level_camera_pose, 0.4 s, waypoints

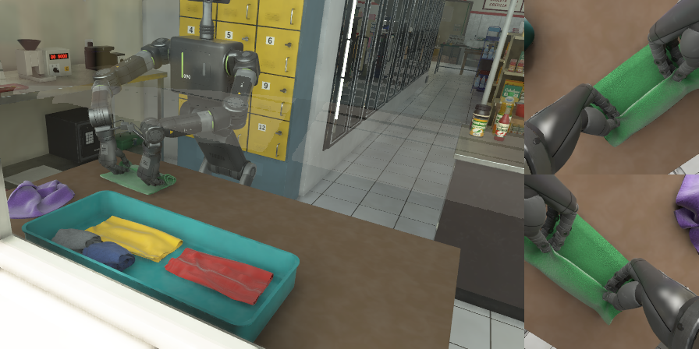R -466 631 1495, 40 70 59, -20 70 -69, 1, tips 17 36 125, 22 52 126, 5 52 126, -12 47 122, -28 49 109. L -336 631 1423, 25 69 67, 45 -70 55, 0, tips 15 -35 125, 22 -50 125, 8 -50 125, -12 -47 122, -28 -49 109. Base. Camera 1463, 3 38 92, 100 -9 0
R384658624540570559480570431001t500500500i500500500m500500500r500500500l500500500 L416658606525569567545430555000t500500500i500500500m500500500r500500500l500500500 B500500500

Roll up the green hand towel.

R383657624541569560480571432000t501526488i499489494m499496496r499506501l499505501 L416657606526570567545430555000t503474488i498511495m497504496r499493500l499494501
